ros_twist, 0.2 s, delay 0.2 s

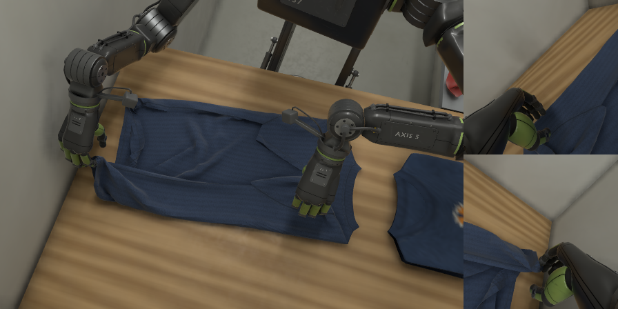R 586 -315 104, -1 0 -100, 100 7 -1, 31, tips 15 24 124, 22 69 126, 4 69 126, -13 70 122, -28 71 109. L 464 156 107, 0 1 -100, -100 -7 0, 24, tips 15 -27 124, 21 -66 125, 4 -66 125, -13 -67 122, -28 -69 109. Base. Camera 757 119 970, -33 -16 -93, -45 89 1

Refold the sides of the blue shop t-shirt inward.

right_twist: {linear: {x: -0.025, y: 0.000, z: 0.017}, angular: {x: 0.00, y: -0.03, z: 0.00}}
right_gripper: {position: 0.030}
right_thumb: {thumb_x: 0.000, thumb_y: 0.000, thumb_z: 0.000}
right_index: {index_x: -0.005, index_y: 0.002, index_z: -0.005}
right_middle: {middle_x: 0.000, middle_y: 0.000, middle_z: 0.000}
right_ring: {ring_x: 0.000, ring_y: 0.000, ring_z: 0.000}
right_little: {little_x: 0.000, little_y: 0.000, little_z: 0.000}
left_twist: {linear: {x: -0.025, y: 0.000, z: 0.013}, angular: {x: 0.00, y: -0.03, z: 0.00}}
left_gripper: {position: 0.024}
left_thumb: {thumb_x: 0.000, thumb_y: 0.000, thumb_z: 0.000}
left_index: {index_x: 0.000, index_y: 0.000, index_z: 0.000}
left_middle: {middle_x: 0.000, middle_y: 0.000, middle_z: 0.000}
left_ring: {ring_x: 0.000, ring_y: 0.000, ring_z: 0.000}
left_little: {little_x: 0.000, little_y: 0.000, little_z: 0.000}
cmd_vel: {linear: {x: -0.220, y: 0.000}, angular: {z: 0.01}}
